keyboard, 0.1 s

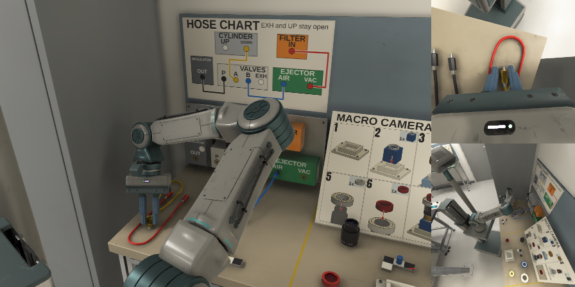R -198 614 826, -3 93 -37, -100 0 8, 20. Base. Camera 1490, -2 43 90, 100 4 0

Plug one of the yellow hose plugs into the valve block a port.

> d1 f3 w1
